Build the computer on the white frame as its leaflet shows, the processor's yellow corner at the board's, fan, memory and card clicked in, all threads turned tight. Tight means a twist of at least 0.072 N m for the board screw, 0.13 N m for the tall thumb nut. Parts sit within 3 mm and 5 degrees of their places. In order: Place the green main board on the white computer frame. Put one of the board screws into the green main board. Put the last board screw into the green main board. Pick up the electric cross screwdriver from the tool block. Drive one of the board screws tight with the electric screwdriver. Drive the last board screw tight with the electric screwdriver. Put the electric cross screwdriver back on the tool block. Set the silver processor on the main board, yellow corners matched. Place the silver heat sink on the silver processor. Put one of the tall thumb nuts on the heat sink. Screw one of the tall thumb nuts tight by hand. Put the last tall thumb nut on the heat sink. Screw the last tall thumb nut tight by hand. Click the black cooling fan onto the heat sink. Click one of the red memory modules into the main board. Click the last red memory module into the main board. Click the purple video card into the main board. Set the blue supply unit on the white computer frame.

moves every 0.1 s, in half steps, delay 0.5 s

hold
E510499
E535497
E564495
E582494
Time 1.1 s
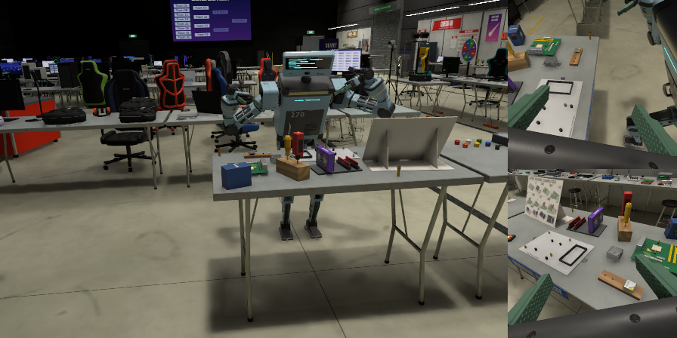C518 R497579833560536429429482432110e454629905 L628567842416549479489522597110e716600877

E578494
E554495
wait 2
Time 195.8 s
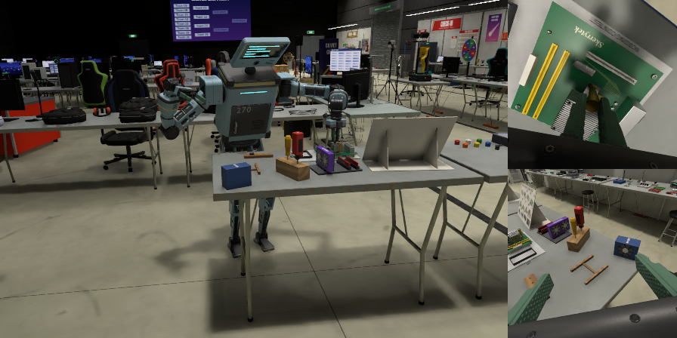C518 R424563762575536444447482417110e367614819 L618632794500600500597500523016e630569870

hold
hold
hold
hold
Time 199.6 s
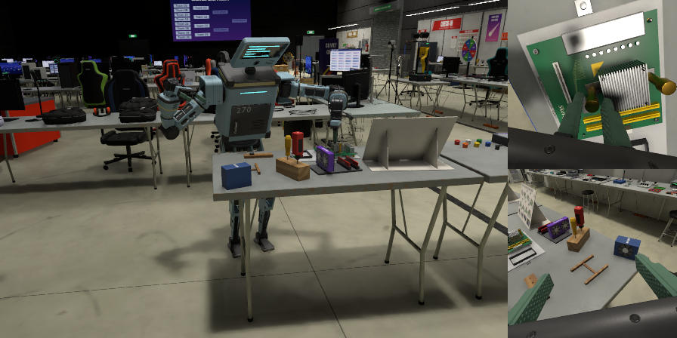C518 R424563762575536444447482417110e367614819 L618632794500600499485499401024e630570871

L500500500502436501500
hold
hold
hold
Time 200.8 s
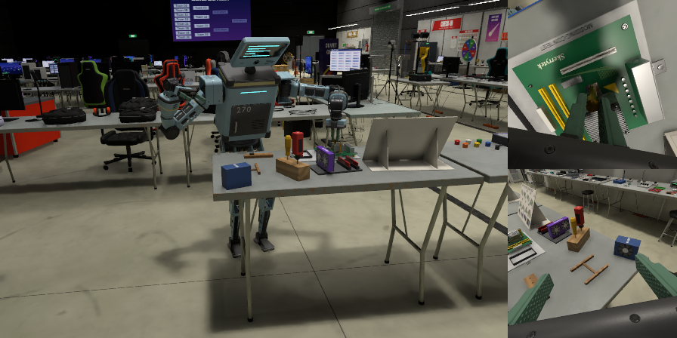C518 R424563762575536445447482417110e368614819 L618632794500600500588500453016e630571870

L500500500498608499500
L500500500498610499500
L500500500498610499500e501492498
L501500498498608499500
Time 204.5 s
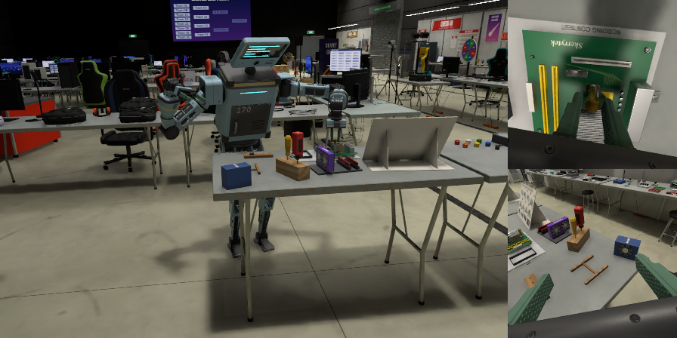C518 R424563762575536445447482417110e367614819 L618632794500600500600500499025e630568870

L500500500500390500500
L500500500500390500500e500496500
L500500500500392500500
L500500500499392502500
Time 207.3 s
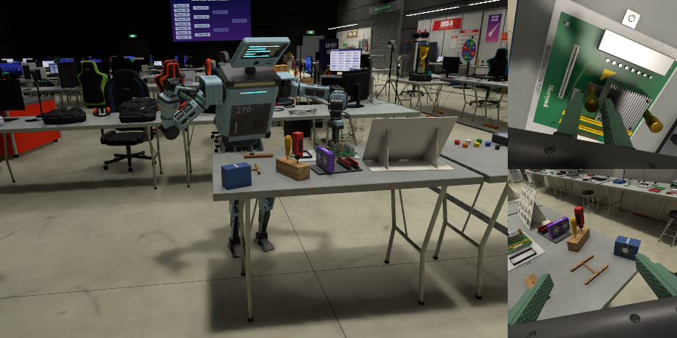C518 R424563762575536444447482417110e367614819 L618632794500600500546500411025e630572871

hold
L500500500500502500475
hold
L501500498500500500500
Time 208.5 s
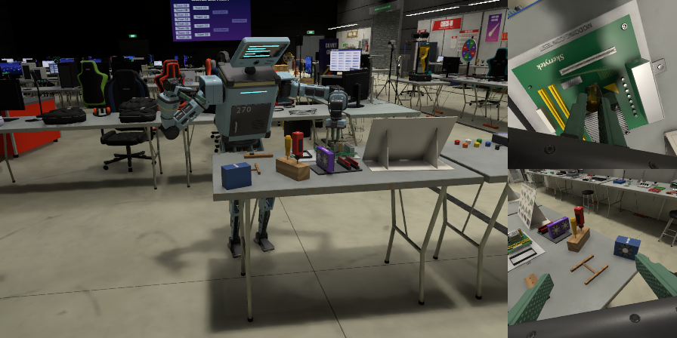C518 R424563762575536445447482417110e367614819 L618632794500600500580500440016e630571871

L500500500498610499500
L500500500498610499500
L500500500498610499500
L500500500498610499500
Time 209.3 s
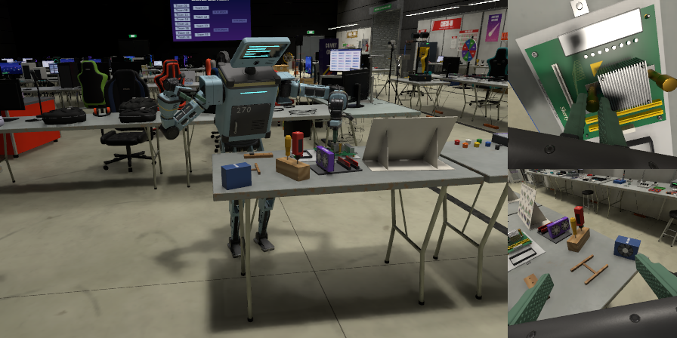C518 R424563762575536444447482417110e367614819 L618632794500600500435500424017e630571870

L500500500498610499500
L500500500498610499500
L500500500498610499500e501492498
L500500500500610500500
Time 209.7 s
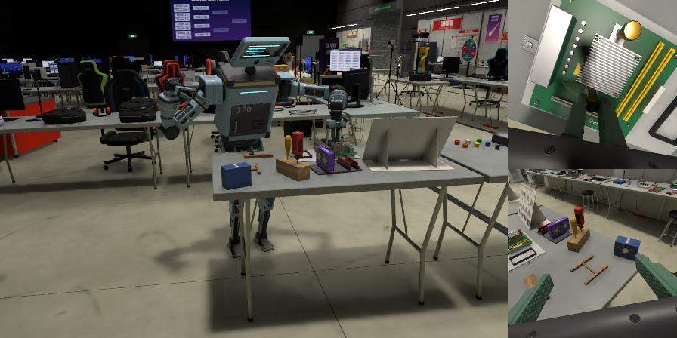C518 R424563762575536445447482417110e368614819 L618632794500600500401500487016e630570870

L500500500498610499500
L500500500498608499500
L500500500498610499500
L500500500498610499500
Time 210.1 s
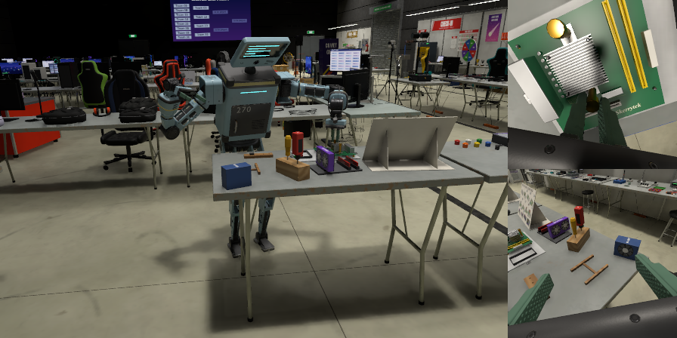C518 R424563762575536445447482417110e368614819 L618632794500600500423500564016e630570870

L500500500498610499500e500496500
L500500500498610499500
L500500500498610499500
L500500500498610499500
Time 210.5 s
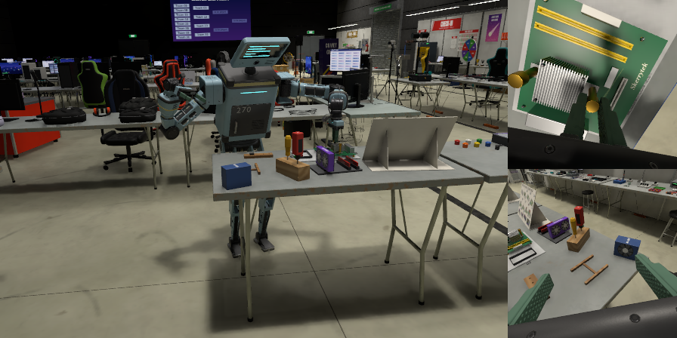C518 R424563762575536444447482417110e367614819 L618632794499600500505500600017e630570870

L500500500498610499500e501492498
L500500500500604500500
L500500500500564500500
L500500500500524500500
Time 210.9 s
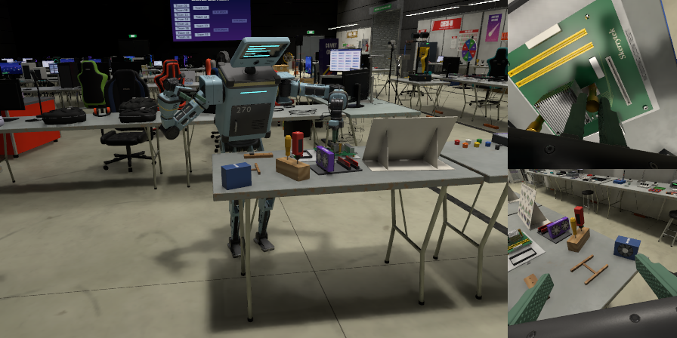C518 R424563762575536445447482417110e368614819 L618632794500600500577500564017e630569870

hold
hold
L500500500500500500510
L500500500500500500508
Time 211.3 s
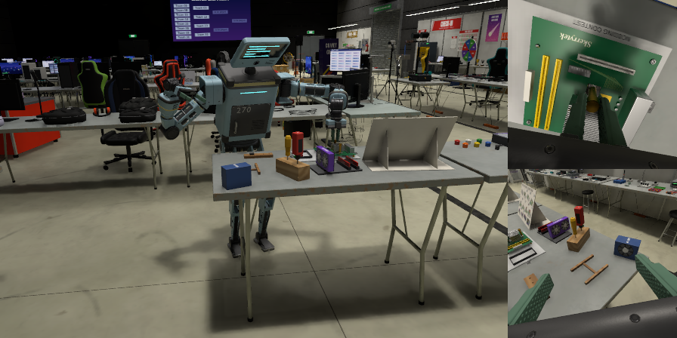C518 R424563762575536445447482417110e367614819 L618632794499600500600501501017e630568870

hold
hold
L500500500500492500500
L500500500500454500500
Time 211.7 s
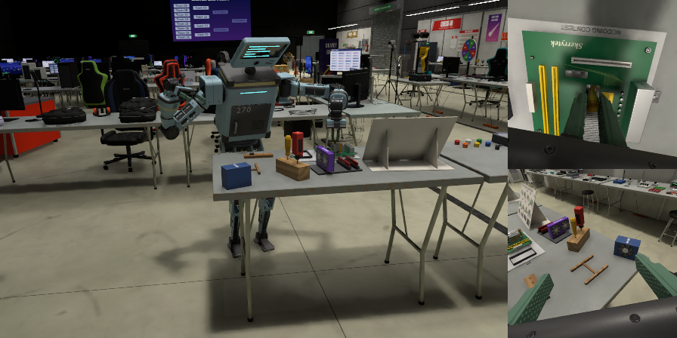C518 R424563762575536444447482417110e367614819 L618632794499600500600501498017e630568870

L500500500500416500500
L500500500500398500500
L500498500500394500500
L500500500500394500500e499498497
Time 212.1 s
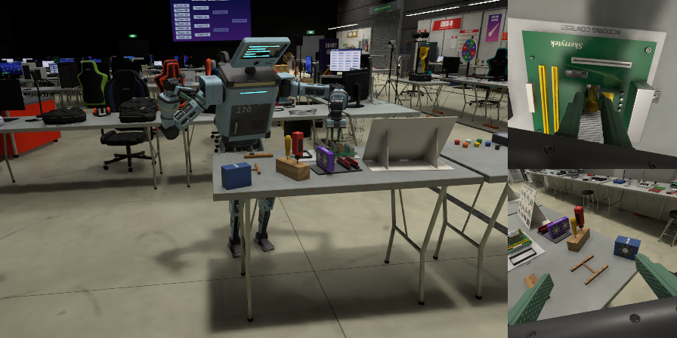C518 R424563762575536445447482417110e367614819 L618632794499600500600501501025e630568870

L500500500502394501500
L501500498502394501500
L500502500500394500500
L500500500500394500500
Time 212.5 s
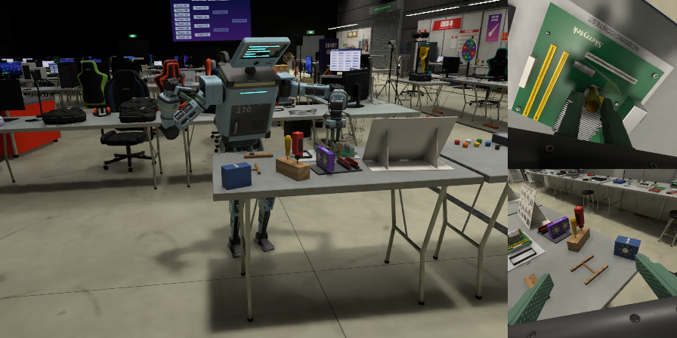C518 R424563762575536445447482417110e367614819 L618632794500600500582500558025e630569871

L500498500500394500500e500496500
L500500500500394500500
L500500500500394500500
L500502500500394500500
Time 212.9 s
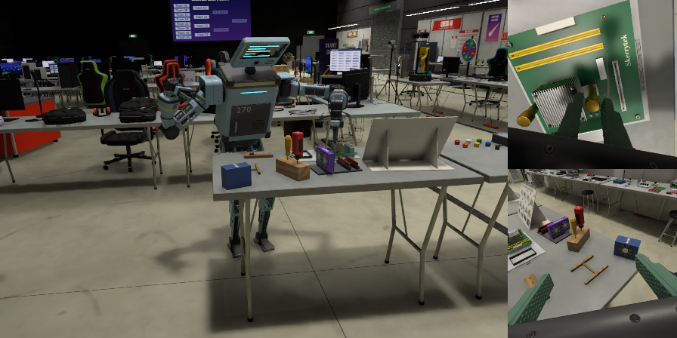C518 R424563762575536445447482417110e367614819 L618632794500600500505500600025e630570870

L500500500499394502500
L500500500499394502500
L500500500500394500500e501494498
L500500500502394501500
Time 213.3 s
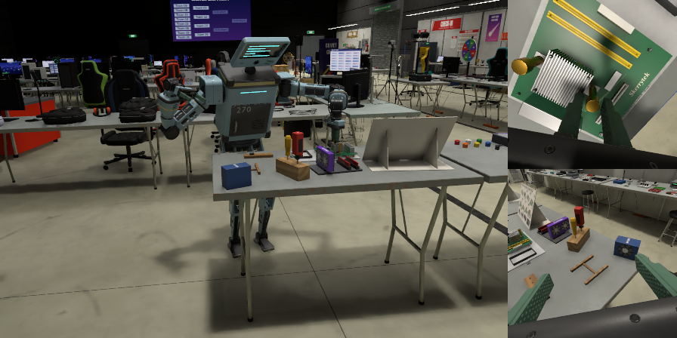C518 R424563762575536444447482417110e368614819 L618632794500600500440500580025e630570870

L500498500502400501500
L500500500500438500500
L500500500500478500500
hold
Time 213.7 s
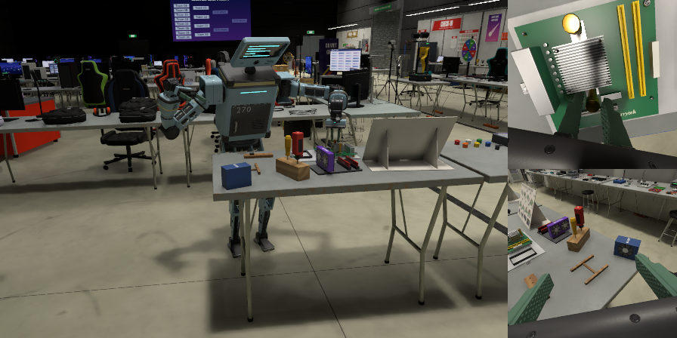C518 R424563762575536445447482417110e367614819 L618633794500600500400500502025e630570870

hold
L500500500500502500475
hold
hold
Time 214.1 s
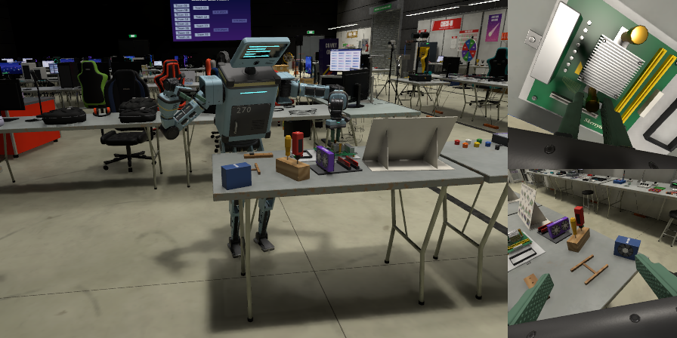C518 R424563762575536444447482417110e367614819 L618632794500600500411500455025e630570870

hold
L500500500500508500500
L500500500498544499500
L500500500498584499500
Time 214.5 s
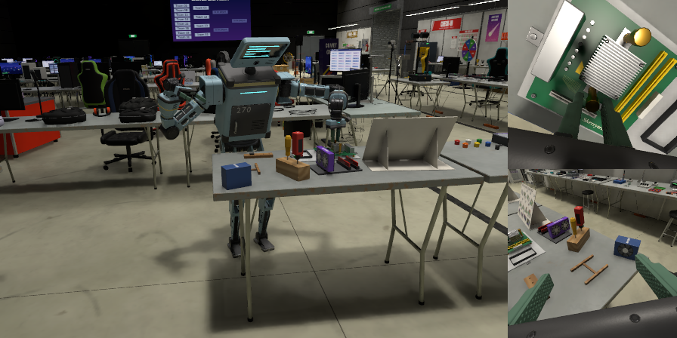C518 R424563762575536445447482417110e367614819 L618632794500600500410500456017e630570870

L500500500500604500500
L500500500500606500500
L500498500498606499500e500492500
L500498500498606499500
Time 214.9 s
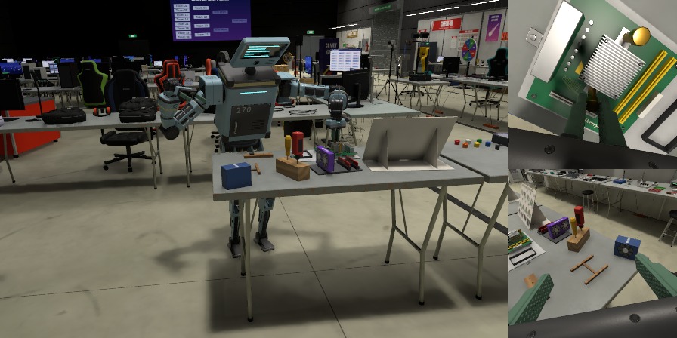C518 R424563762575536445447482417110e367614819 L618632794500600500405500468016e630570870

L500498500498608499500
L500496500499608497500
L500496500499606497500
L500496500500606500500
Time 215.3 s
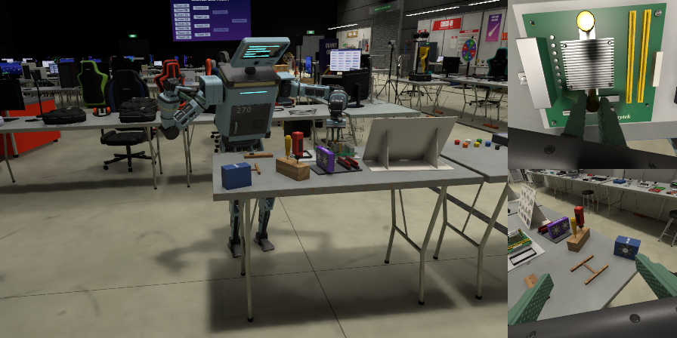C518 R424563762575536444447482417110e367614819 L618632794500600500410500545016e630570870

L500496500500608500500e501492498
L500496500500608500500
L500496500498608499500
L500496500498608499500
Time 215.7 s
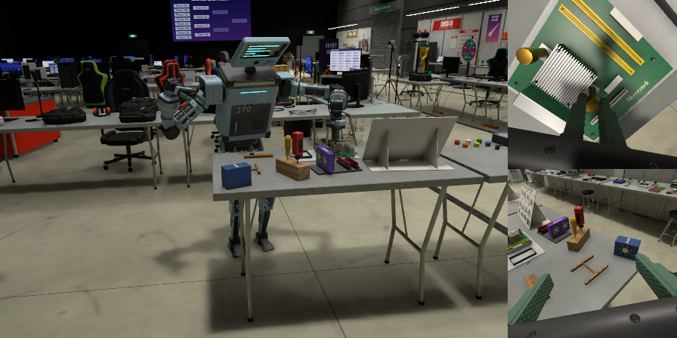C518 R424563762575536445447482417110e368614819 L618632794500600500461500592016e630570870

L500496500500608500500
L500498500500608500500e499496497
L500498500500606500500
L500498500498600499500
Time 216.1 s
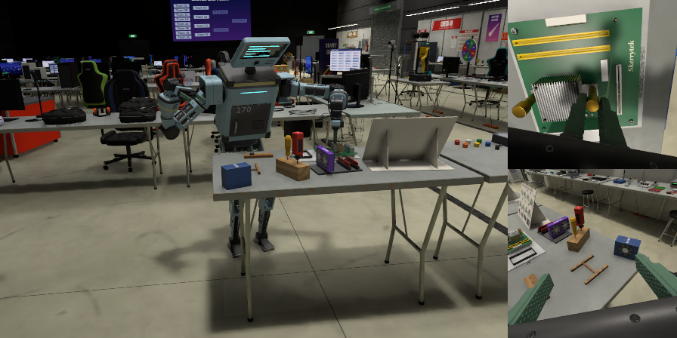C518 R424563762575536445447482417110e367614819 L618632794500600500539500592017e630569870

L499500502500564500500
hold
L500500500501504498500
hold
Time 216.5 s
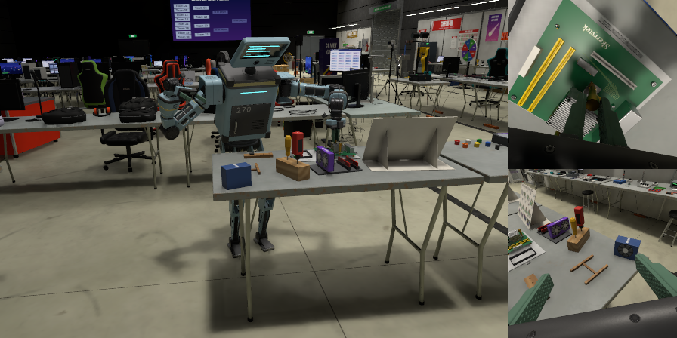C518 R424563762575536444447482417110e368614819 L618632794500600500596501527017e630569870

hold
L500500500500500500512
hold
hold
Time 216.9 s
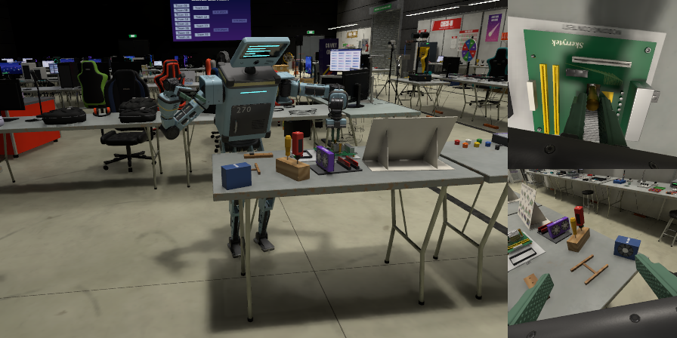C518 R424563762575536445447482417110e368614819 L618632794500600500600500499016e630569870

hold
L500498500
L500486500
L500472500
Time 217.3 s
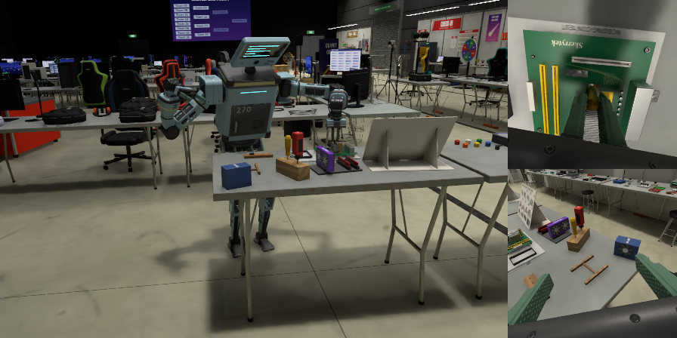C518 R424563762575536445447482417110e368614819 L618632794500600500600500499028e630569870

L500464500
L502460501
L511462505502492501500
L521468511503482499500
L525478514506472499500
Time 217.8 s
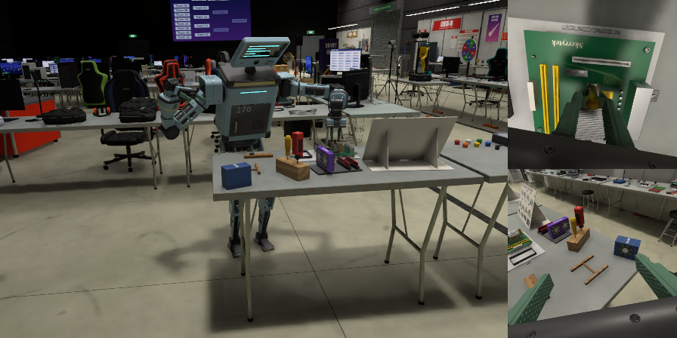C518 R424563762575536445447482417110e368614819 L618629794500600500600500499028e630568870

L525488514507466500500e501488506
L524492511506464502500
L522494510506464502500
L521496511508464503500
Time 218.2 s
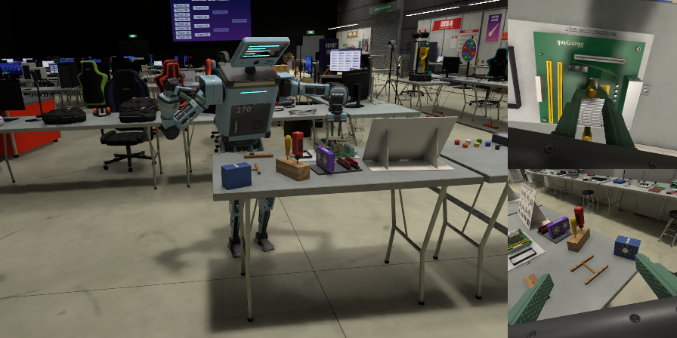C518 R424563762575536445447482417110e368614819 L620621795500600501600500505028e631566872

L520496510508464503500
L520496510505464503500
L518498509505464503500
L517498511507464504500
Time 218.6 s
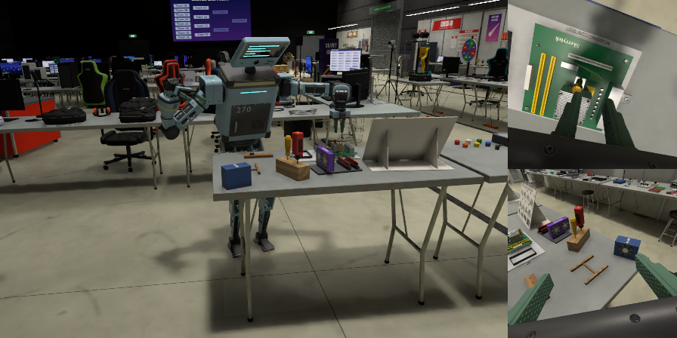C518 R424563762575536445447482417110e368614819 L625618798498600505595500532028e631564872

L518498509507464504500
L518498509505464503500
L516500508504462505500
L516500508504462505500
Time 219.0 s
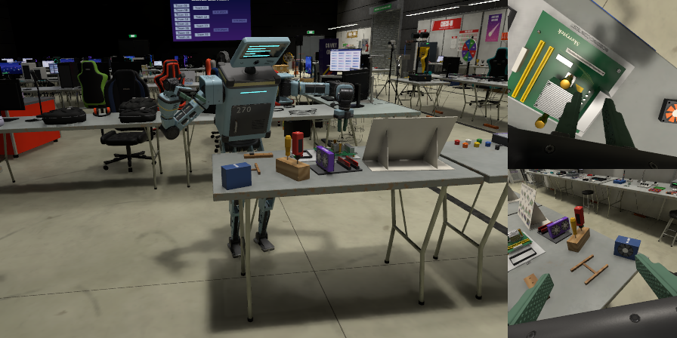C518 R424563762575536445447482417110e368614819 L629618800494599509583500556028e631564873

L518500509504464505500
L516500508504464505500
L516500508503464507500
L515500507503464507500
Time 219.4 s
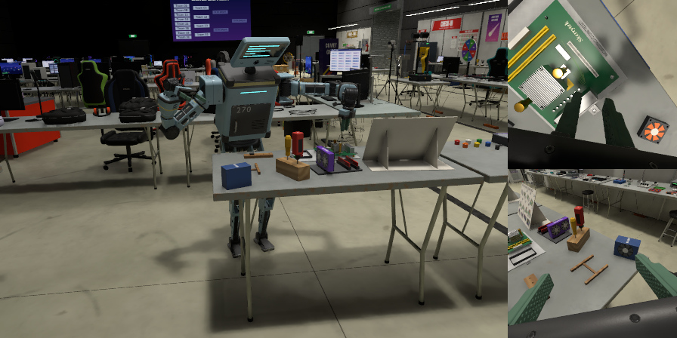C518 R424563762575536445447482417110e368614819 L633617802487599510564500577028e631564874

L517500506503464507500
L517500506501464506500
L517502506501464506500
L516502505500464507500
